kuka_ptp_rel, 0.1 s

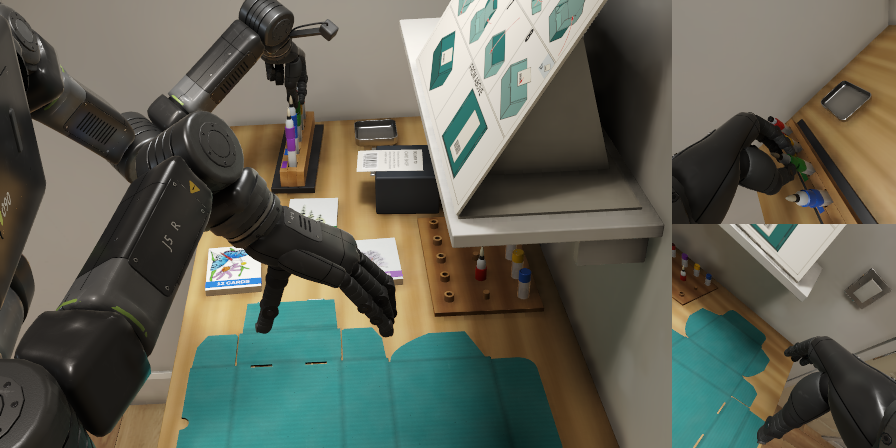R joints 90 60 -78 133 61 -87 72, 408 -200 261, 0 0 -100, 100 0 0, 96, tips 15 -12 123, 21 106 124, 4 106 125, -13 107 122, -28 104 102. L joints 25 30 26 91 -11 -98 39, 413 616 129, 0 0 -100, -23 -97 0, 8, tips 16 -35 123, 24 -59 125, 6 -58 124, -10 -40 63, -21 -39 56. Torso joints 313. Base. Camera 384 -882 807, 5 84 -54, 99 -9 -5

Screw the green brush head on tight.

L: PTP_REL {A1 -2.48, A2 1.50, A3 2.29, A4 0.53, A5 8.22, A6 2.99, A7 -8.93}
L: GRIP(0.0)
L: SET_ring({ring_x 0.0, ring_y 0.0, ring_z -1.5})
L: SET_little({little_x -0.3, little_y -0.1, little_z -0.9})
